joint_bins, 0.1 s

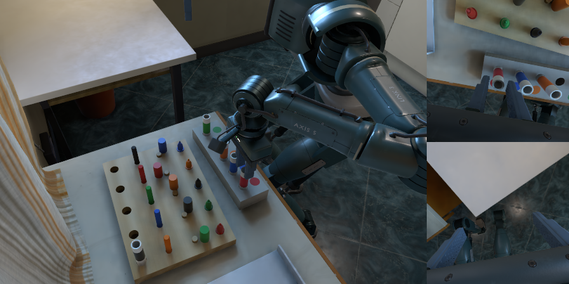R joints 110 51 -91 119 -72 96 -111, 372 -187 222, 0 0 -100, 0 -100 0, 110. L joints 92 101 -91 138 91 -91 58, 262 372 115, 0 0 -100, 36 -93 0, 28. Torso joints 246. Base. Camera 375 849 727, -6 -67 -74, -100 7 1

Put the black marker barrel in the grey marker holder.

128 128 128 128 128 128 128 255 129 121 132 113 131 124 120 75 128 128 128 128
